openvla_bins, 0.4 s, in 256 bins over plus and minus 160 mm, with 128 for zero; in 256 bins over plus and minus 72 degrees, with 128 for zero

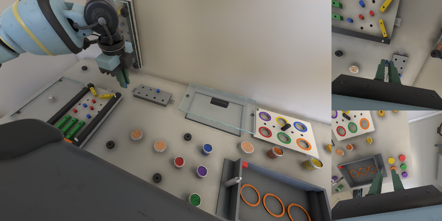R 428 156 191, 0 59 80, 91 32 -24, 26. L -145 -99 479, 0 59 81, 40 -74 54, 11. Base. Camera 429, 0 -60 -80

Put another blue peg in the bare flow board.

128 128 128 128 128 128 60 62 148 122 128 128 127 16 128 128 128
